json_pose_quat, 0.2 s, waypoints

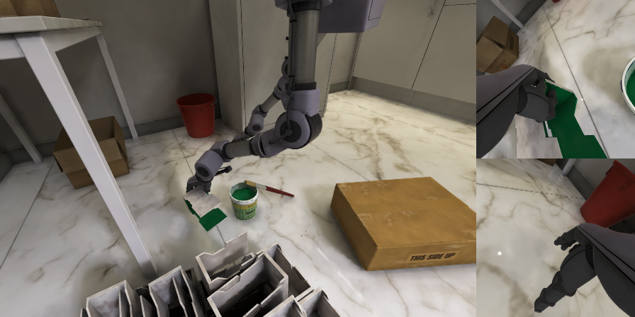R 467 -120 73, 0 0 -100, 100 0 0, 96, tips 15 -12 123, 26 105 124, 5 106 125, -16 106 122, -40 102 103. L 329 327 133, -6 12 -99, -94 34 10, 4, tips 23 -68 104, 24 -87 125, 5 -87 125, -15 -91 122, -38 -95 107. Base. Camera -187 757 741, 51 -66 -55, -81 -58 -6
{"right": {"position": [0.467, -0.120, 0.073], "rotation": [0.000, 0.707, 0.707, 0.000], "gripper": 0.096, "thumb": [0.015, -0.012, 0.123], "index": [0.026, 0.105, 0.124], "middle": [0.005, 0.106, 0.125], "ring": [-0.016, 0.106, 0.122], "little": [-0.040, 0.102, 0.103]}, "left": {"position": [0.329, 0.327, 0.133], "rotation": [0.009, -0.571, 0.818, 0.069], "gripper": 0.004, "thumb": [0.023, -0.068, 0.104], "index": [0.024, -0.087, 0.125], "middle": [0.005, -0.087, 0.125], "ring": [-0.015, -0.091, 0.122], "little": [-0.038, -0.095, 0.107]}, "base": [0.000, 0.000, 0.000]}

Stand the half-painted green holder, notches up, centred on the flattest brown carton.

{"right": {"position": [0.467, -0.119, 0.073]}, "left": {"position": [0.306, 0.331, 0.174], "rotation": [-0.058, -0.575, 0.816, 0.012], "gripper": 0.000, "thumb": [0.027, -0.084, 0.082], "index": [0.023, -0.077, 0.125], "middle": [0.005, -0.082, 0.124], "ring": [-0.014, -0.091, 0.122], "little": [-0.039, -0.096, 0.106]}}
